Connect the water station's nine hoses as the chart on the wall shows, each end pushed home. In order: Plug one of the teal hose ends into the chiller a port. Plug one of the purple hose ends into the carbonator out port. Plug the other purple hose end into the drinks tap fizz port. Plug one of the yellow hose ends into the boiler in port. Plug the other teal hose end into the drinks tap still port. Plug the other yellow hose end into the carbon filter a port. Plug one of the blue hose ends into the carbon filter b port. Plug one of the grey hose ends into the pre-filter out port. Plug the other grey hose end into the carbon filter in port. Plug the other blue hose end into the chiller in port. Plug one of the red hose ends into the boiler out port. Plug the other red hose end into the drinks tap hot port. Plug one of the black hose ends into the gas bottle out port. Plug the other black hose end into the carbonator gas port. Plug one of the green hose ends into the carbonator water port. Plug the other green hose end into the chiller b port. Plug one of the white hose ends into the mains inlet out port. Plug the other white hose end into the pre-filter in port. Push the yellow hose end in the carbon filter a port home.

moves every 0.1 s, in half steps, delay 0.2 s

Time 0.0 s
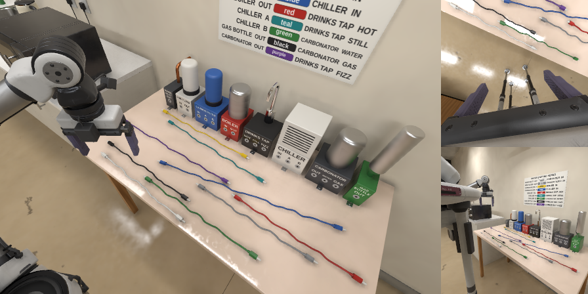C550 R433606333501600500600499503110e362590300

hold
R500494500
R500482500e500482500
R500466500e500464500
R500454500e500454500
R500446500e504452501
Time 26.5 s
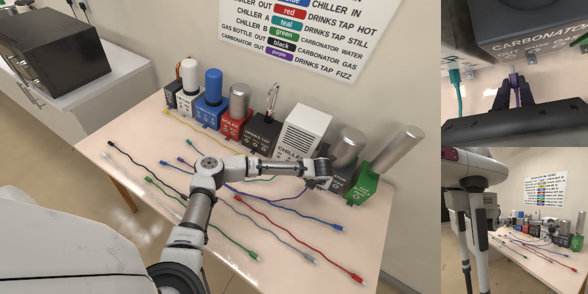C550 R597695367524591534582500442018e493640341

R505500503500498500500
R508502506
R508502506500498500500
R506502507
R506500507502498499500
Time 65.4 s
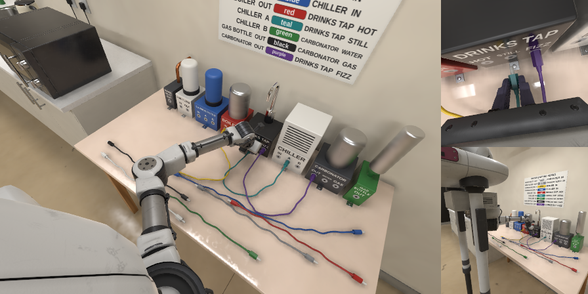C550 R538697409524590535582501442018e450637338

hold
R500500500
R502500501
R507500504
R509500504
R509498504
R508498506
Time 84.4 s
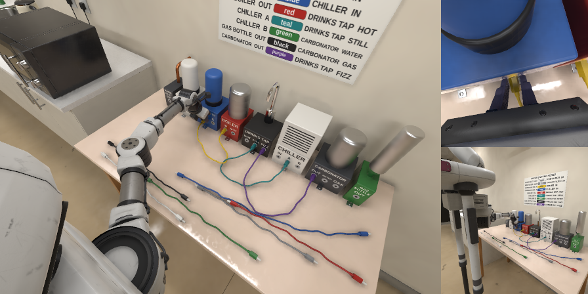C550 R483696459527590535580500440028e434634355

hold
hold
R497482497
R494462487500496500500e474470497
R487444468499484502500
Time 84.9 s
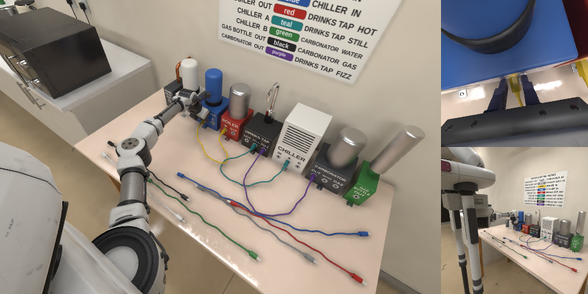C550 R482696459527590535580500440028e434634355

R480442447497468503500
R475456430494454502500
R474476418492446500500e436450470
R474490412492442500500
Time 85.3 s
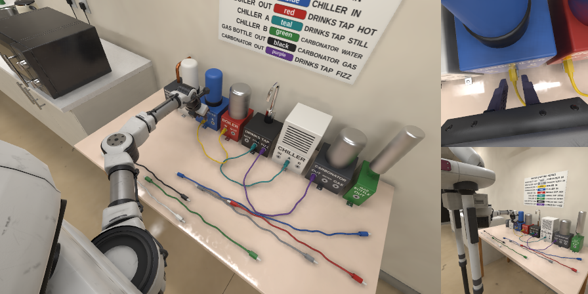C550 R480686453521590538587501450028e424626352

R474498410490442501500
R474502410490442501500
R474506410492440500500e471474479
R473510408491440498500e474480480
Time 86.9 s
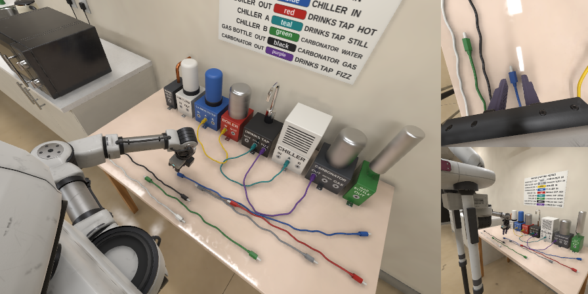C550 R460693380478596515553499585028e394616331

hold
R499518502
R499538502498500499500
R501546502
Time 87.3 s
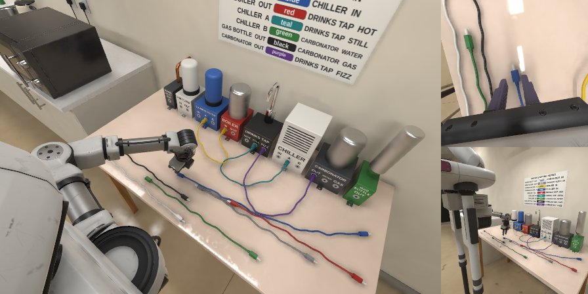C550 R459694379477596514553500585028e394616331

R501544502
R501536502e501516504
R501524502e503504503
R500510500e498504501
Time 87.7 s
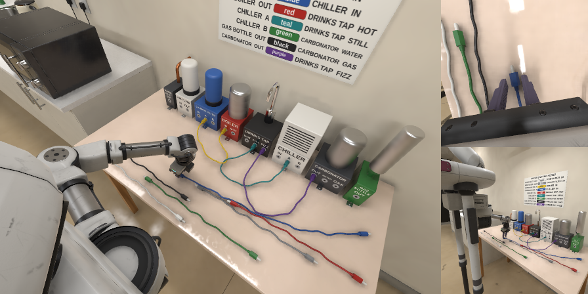C550 R459701379478597513552501585028e395621332

Re497506497
hold
R500502500
R500500500500500500472
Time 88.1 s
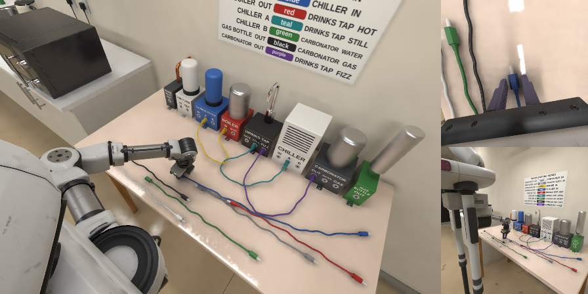C550 R459705380478597513553500585028e395623332

R500500500
hold
hold
hold
hold
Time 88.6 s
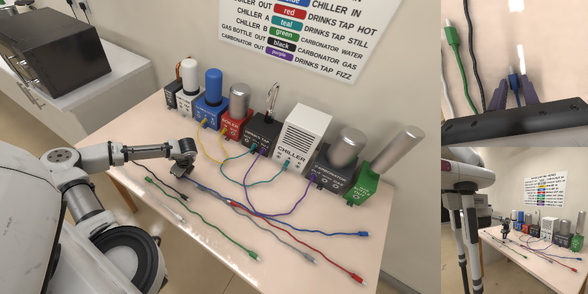C550 R459705379478597513553500585026e395623332

hold
hold
R501484502
R502464506500504500500
R506440513502510499500e504462501
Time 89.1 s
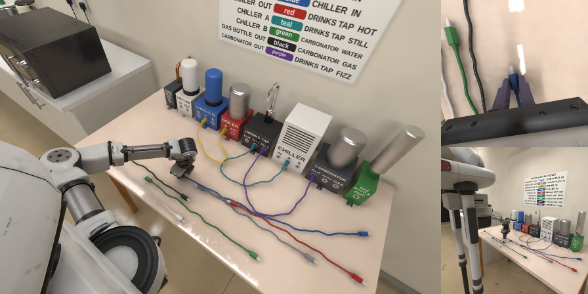C550 R459705379478597513553500585018e395623332

R509426525502520501500e507454502
R516422545503534503500e515456508
R523428562503548503500e520460511
R528442571505556505500
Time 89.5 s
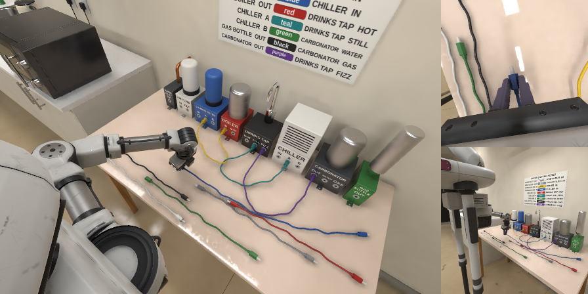C550 R461692384479596517562500579018e395616332

R526462572505556505500
R528478571507556502500
R528488573507558502500e516500514
R528494573507558502500e516502514
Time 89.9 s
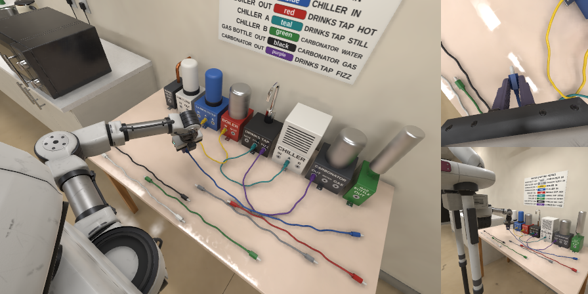C550 R466681399485595527587500549018e399610335

R528498571509558502500e517512516
R528504571508558500500e512522513
R528510571508556500500e517530518
R528516571508556500500e522534521
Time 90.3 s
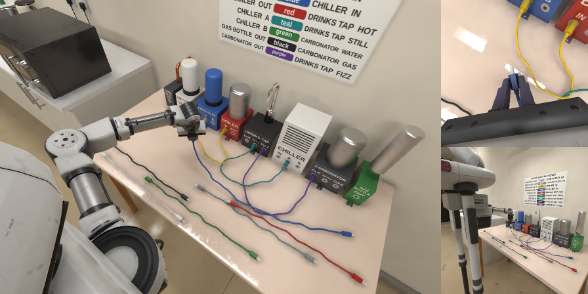C550 R472681414497594535600500507018e403611338

R530524573508556498500e524536520
R529536575508556498500
R529546575508552498500
R528552567506540498500
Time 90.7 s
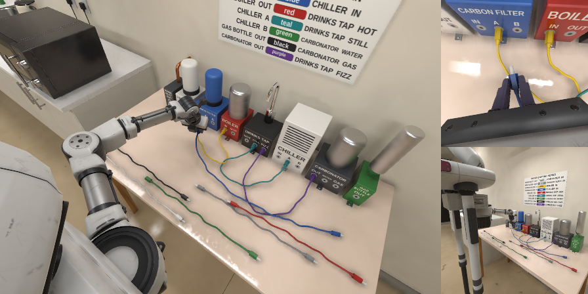C550 R478685430514592537594500466018e408618343

R525548555504526499500
R521532540502512499500
R517518524502504499500
R509508512
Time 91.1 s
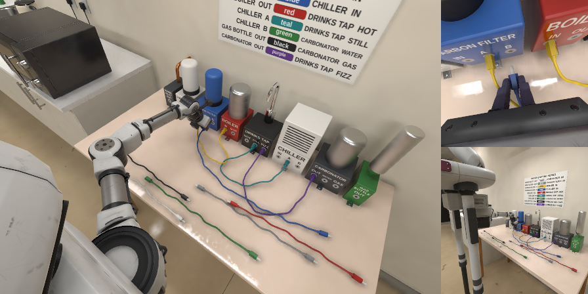C550 R484695443524591534582500443018e418629349

hold
hold
hold
hold
hold
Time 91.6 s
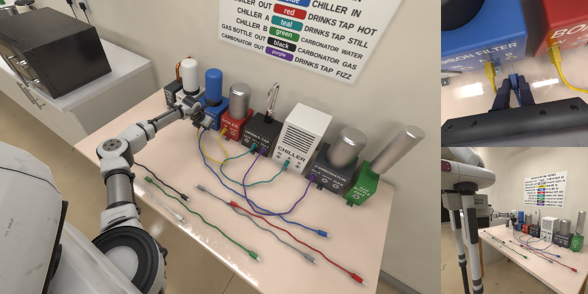C550 R486696445524591535582500442018e422631350

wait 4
R502500501
R505502503500502500500
R510502506e512496505
R510502508e511496503
R508500508e512498505
R508500508e511504503
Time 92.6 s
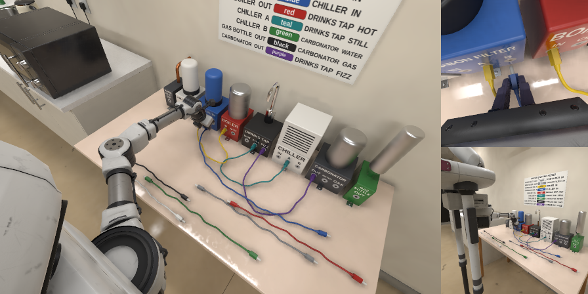C550 R487697446525591534581500442018e423631351

R506498509e512500505
R506500509e511500503
R507500511e514500505
R507500511
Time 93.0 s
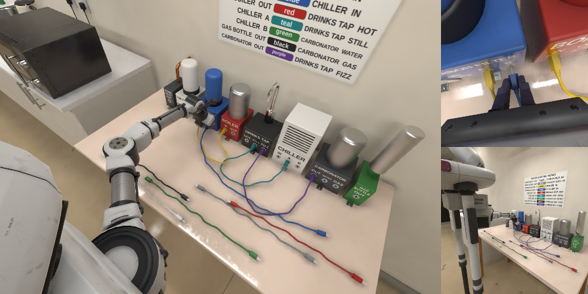C550 R489697448525591534581500442018e426631352

R509500510
R509500510
R509500512
R509500512
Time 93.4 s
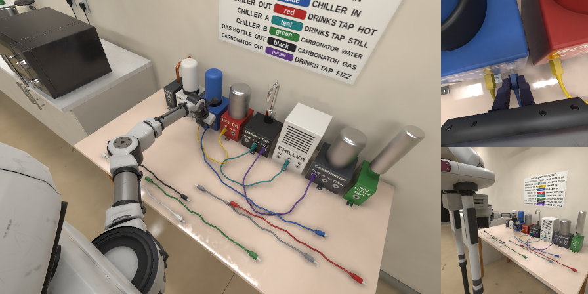C550 R490697449524591534581500442018e429631353

R512500513
R512500515
R515500517
R512500515
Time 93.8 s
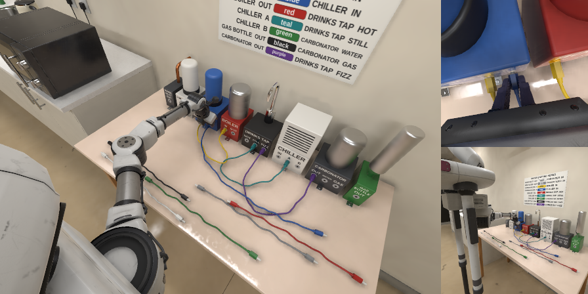C550 R491697451524591533581500442018e431632354

hold
R506500507
R505500503
R502500499
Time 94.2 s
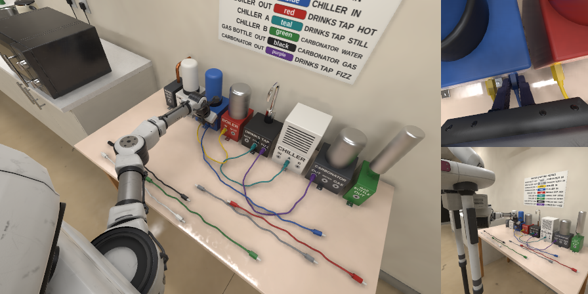C550 R491697451524591533581500442018e433632355

R501500496
hold
hold
hold
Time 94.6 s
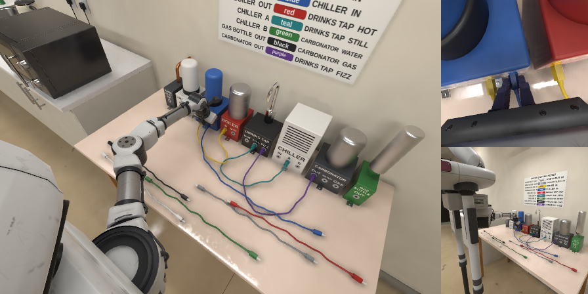C550 R491697451524591535581501442018e431632354

hold
R501498498499502498510
R502500499
hold
hold
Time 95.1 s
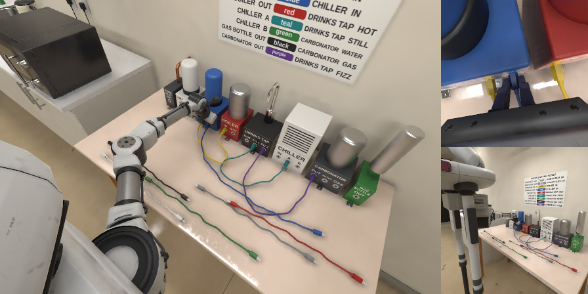C550 R491697451525591535581500442018e431632354

hold
hold
hold
hold
R498480494
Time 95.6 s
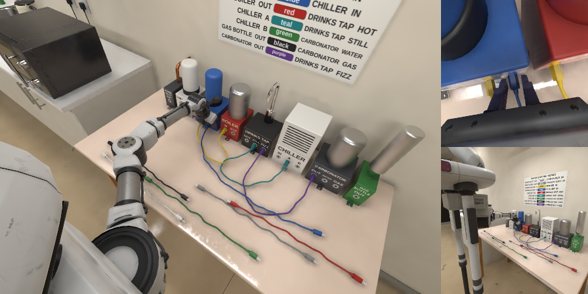C550 R491697451525590534581500441028e431632354

R500460485500496500500
R515448463500488500500e471456493
R537450436500480500500e466446490
R556458416498472501500e479448493
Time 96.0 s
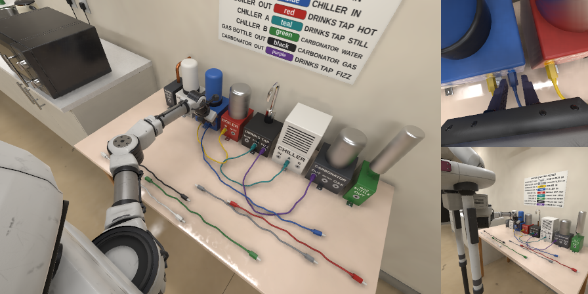C550 R492691449525590535582500443028e429630353

R570470407498466501500e495452495
R575478403498464501500
R579482402498464501500
R579482402498464499500e543468513
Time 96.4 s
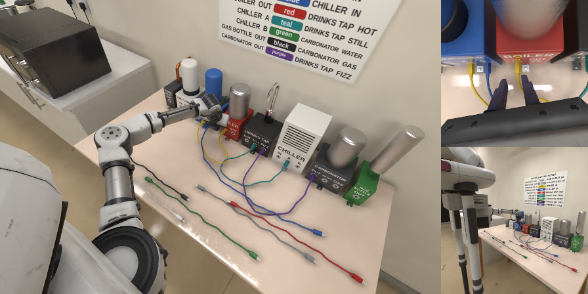C550 R504683431516590540593500462028e424619352

R581486401498464499500e556470516
R579488402498464501500e567476517
R581490401498464501500e575486517
R582490403498462499500e587490516
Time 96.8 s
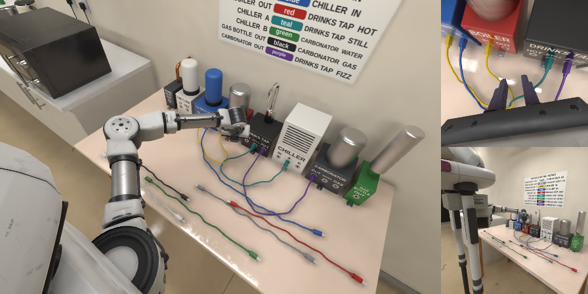C550 R521679410505590542599500488028e432612354

R581490401498462499500e592492512
R581490401500464500500e602494508
R581490401500464500500e606498502
R581490401498464501500e607502496
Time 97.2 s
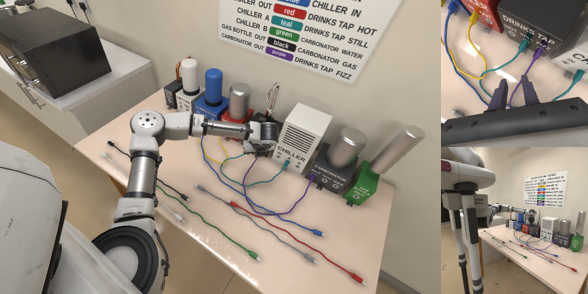C550 R538677390493591542599500516028e450609357

R579492402498464499500e611504489
R581494401498464499500e611510482
R581494400498464501500e617506473
R581496400498466501500e616486460
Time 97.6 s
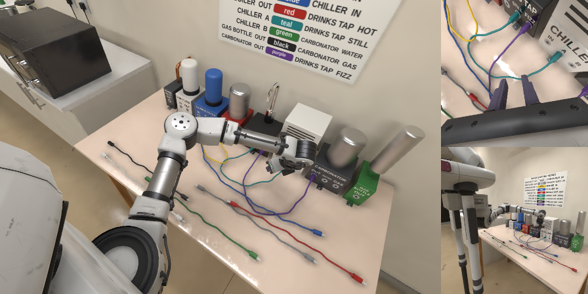C550 R555675369483591539591500541028e473609356

R581498400500466500500e611482451
R583498399499468498500e609480442
R583500399499468498500e606482432
R581502401499468498500e602486425
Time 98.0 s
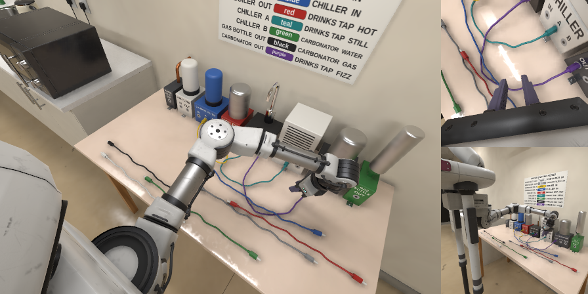C550 R572674347473590533577500563028e498608348

R581504401498470501500e597504420
R575510409498476501500e587520423
R565516420499480498500
R548516441499486498500
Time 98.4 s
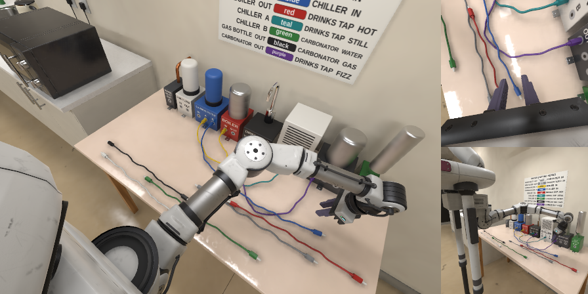C550 R590674326466590526561500579028e520606332

R533514460
R518508481500498500500
hold
hold
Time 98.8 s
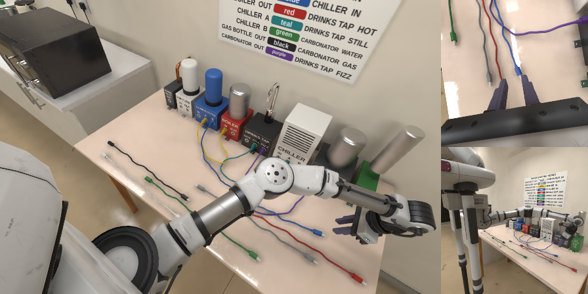C550 R599678315464591523554500584028e532612320

hold
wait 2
B500501500
B499503500
B498507500
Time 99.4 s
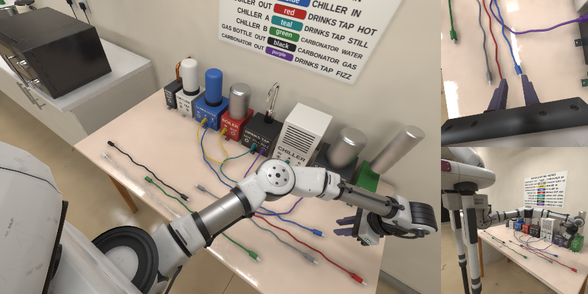C550 R599678315464591523554500584028e533612319

B498511500
B497514500
B496517500
B495521500
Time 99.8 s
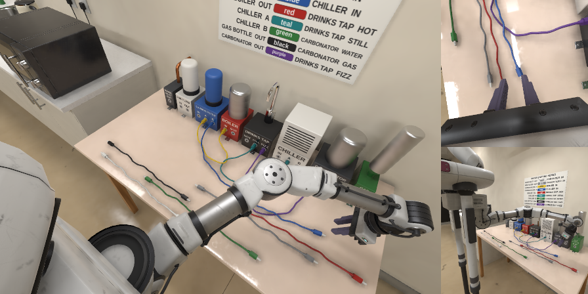C550 R597678316464590523554500584028e530612320

B495524500
B495527500
R500500500 B494530500
B493533500
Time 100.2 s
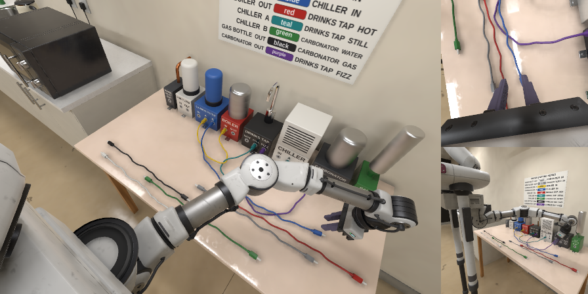C550 R589678319464591523554500584028e522612324

B492535500
B492537500
B491539500
B491541500
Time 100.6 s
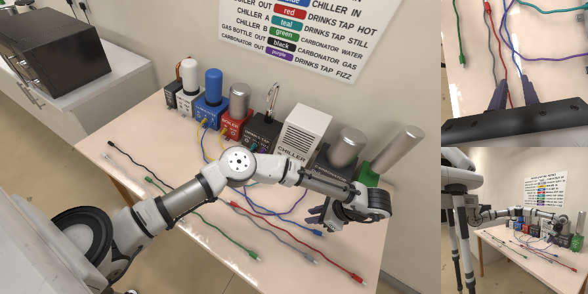C550 R578678324464591523554500584028e509612329

B491542500
B491544500
B490545500
B490545500
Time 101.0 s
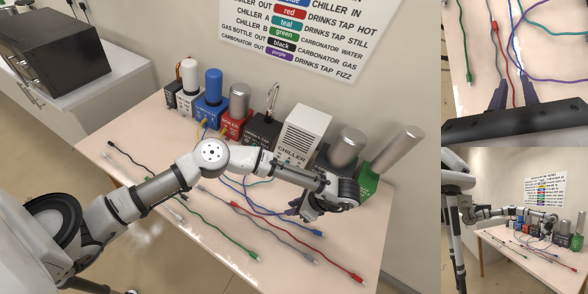C550 R559678331464591523554500584028e493612336

B490545501
B490545501
B490545500
B490545500
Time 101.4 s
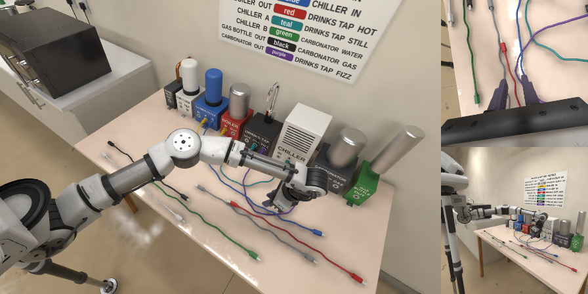C550 R541678339464591523554500584028e474612344

B491544500
B491543500
B491541500
B491539500
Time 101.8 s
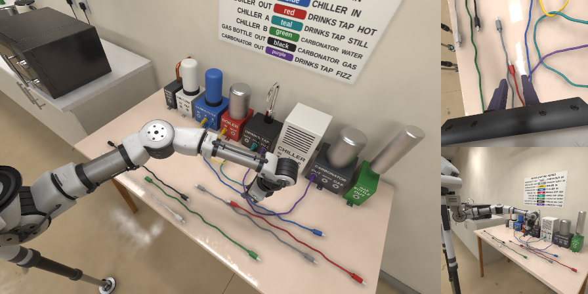C550 R523678347464591523554500584028e456612352

B492537500
B492536500
B493534500
B494531500
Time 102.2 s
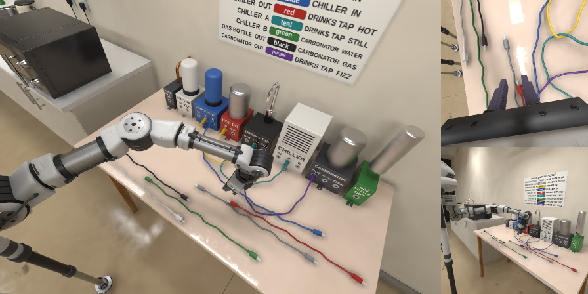C550 R507678354464591523554500584028e440612358

B494527500
B494524500
B495521500
B496518500
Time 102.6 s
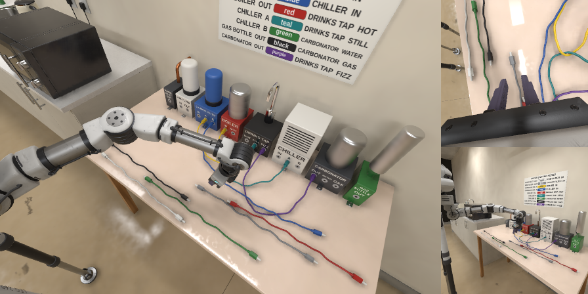C550 R494678359464591523554500584028e427612364

B497515500
B498512500
B499508500
B499504500
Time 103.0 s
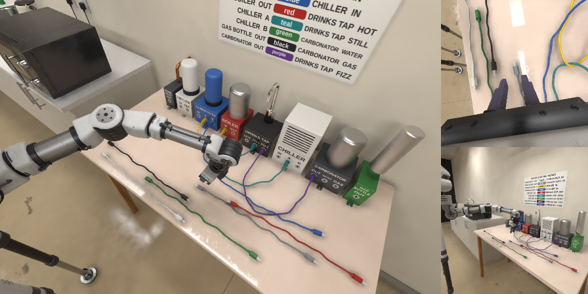C550 R486678362464591523554500584028e420612367

hold
hold
hold
hold
